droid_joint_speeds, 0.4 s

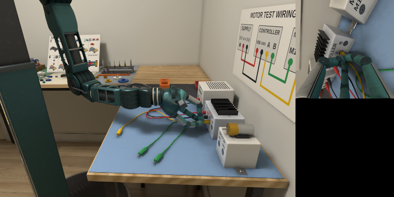R joints 80 6 90 -95 32 -76, 293 -490 46, 58 -54 -60, -33 52 -79, 0, tips 0 -4 149, 9 5 151, -9 5 151. Torso joints 641. Base. Camera -210 -781 364, 63 68 -39, 72 -69 -3

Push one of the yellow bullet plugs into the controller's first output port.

[-0.03, 0.04, -0.05, 0.01, -0.03, -0.01, 1.00, 0.000, -0.019, 0.013, 0.021, 0.012, 0.017, -0.022, 0.012, 0.018, 0.000, 0.000, 0.000, 0.000]
